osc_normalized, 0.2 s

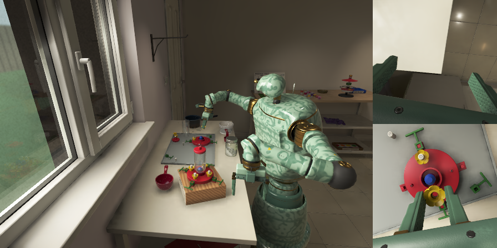R 442 -362 940, 21 -11 -97, -46 -89 0, 30. L 460 381 934, 6 11 -99, -90 44 0, 110. Base. Camera 826 1015 1525, -17 -91 -37, -98 20 -4

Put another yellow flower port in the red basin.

[-0.135, 0.096, -0.224, -0.004, -0.002, 0.006, 0.64, 0.000, 0.000, 0.000, 0.000, 0.000, 0.000, -0.99, 0.000, 0.000, 0.000]
